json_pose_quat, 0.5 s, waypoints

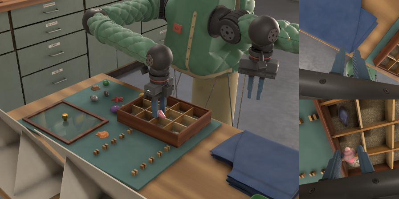R 708 385 96, 0 0 -100, -99 -11 0, 32. L 582 680 231, 0 0 -100, 38 -92 0, 16. Base. Camera 1597 1264 822, -61 -63 -48, -72 69 0
{"right": {"position": [0.708, 0.385, 0.096], "rotation": [0.001, 0.746, -0.666, 0.001], "gripper": 0.032}, "left": {"position": [0.582, 0.680, 0.231], "rotation": [0.002, 0.981, 0.196, 0.000], "gripper": 0.016}, "base": [0.000, 0.000, 0.000]}

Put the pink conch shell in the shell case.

{"right": {"position": [0.706, 0.384, 0.073], "gripper": 0.028}, "left": {"position": [0.582, 0.681, 0.231]}}
